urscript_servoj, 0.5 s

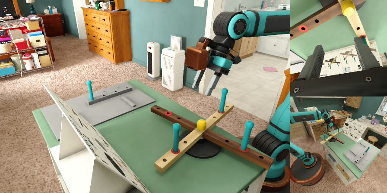R joints 28 -20 108 5 68 -11, 491 -205 217, 40 -13 -91, 30 95 0, 54. Camera 1105 103 555, -63 -60 -48, -68 73 -3
servoj([0.4802, -0.3537, 1.8843, 0.0810, 1.1799, -0.1863])
rq_move(130)

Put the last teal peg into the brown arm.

servoj([0.6801, -0.1914, 1.7771, 0.0853, 1.1215, -0.2179])
rq_move(137)
